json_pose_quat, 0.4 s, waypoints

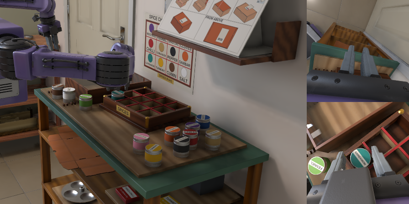R 519 -93 945, 29 57 -77, 89 -46 0, 60. L 479 395 1004, 19 7 -98, 98 8 20, 18. Base. Camera -349 -1414 1466, 59 73 -35, 79 -61 5
{"right": {"position": [0.519, -0.093, 0.945], "rotation": [0.175, -0.803, -0.491, -0.290], "gripper": 0.060}, "left": {"position": [0.479, 0.395, 1.004], "rotation": [0.048, 0.670, 0.735, 0.093], "gripper": 0.018}, "base": [0.000, 0.000, 0.000]}

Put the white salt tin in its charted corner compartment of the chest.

{"right": {"position": [0.473, -0.036, 0.947], "rotation": [0.138, -0.722, -0.642, -0.218]}, "base": [0.000, 0.000, 0.001]}
